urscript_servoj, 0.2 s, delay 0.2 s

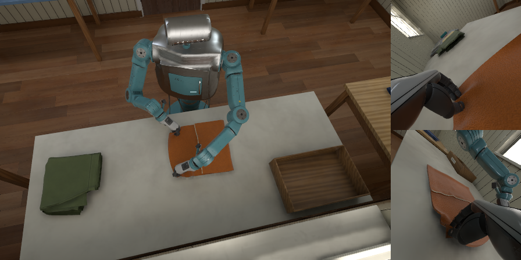R joints 35 18 -37 124 -138 85 172, 422 -18 20, 4 9 -100, 43 90 10, 0, tips 17 42 123, 21 58 125, 5 57 124. L joints 82 20 -73 57 92 -53 -36, 658 68 16, 3 -7 -100, -46 89 -8, 13, tips 15 -35 123, 21 -63 125, 4 -65 125. Torso joints 216. Base. Camera 982 165 1208, -45 -5 -89, -16 99 3
servoj([0.6113, 0.3092, -0.6385, 2.1581, -2.4033, 1.4880, 2.9972]) # right
rq_move(254) # right
set_thumb([0.017, 0.042, 0.123]) # right
set_index([0.021, 0.058, 0.125]) # right
set_middle([0.005, 0.057, 0.124]) # right
servoj([1.4356, 0.3459, -1.2702, 0.9952, 1.6044, -0.9186, -0.6317]) # left
rq_move(220) # left
set_thumb([0.015, -0.035, 0.123]) # left
set_index([0.021, -0.063, 0.125]) # left
set_middle([0.004, -0.065, 0.125]) # left
set_torso([0.216])
set_base([0.000, 0.000, 0.0000])

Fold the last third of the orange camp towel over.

servoj([0.6123, 0.3086, -0.6388, 2.1576, -2.4036, 1.4889, 2.9976]) # right
rq_move(255) # right
set_thumb([0.019, 0.066, 0.111]) # right
set_index([0.020, 0.039, 0.117]) # right
set_middle([0.005, 0.049, 0.120]) # right
servoj([1.4174, 0.3694, -1.2573, 1.0171, 1.6140, -0.9071, -0.6468]) # left
rq_move(255) # left
set_thumb([0.019, -0.061, 0.113]) # left
set_index([0.020, -0.044, 0.118]) # left
set_middle([0.004, -0.055, 0.121]) # left
set_base([0.000, 0.000, 0.0001])
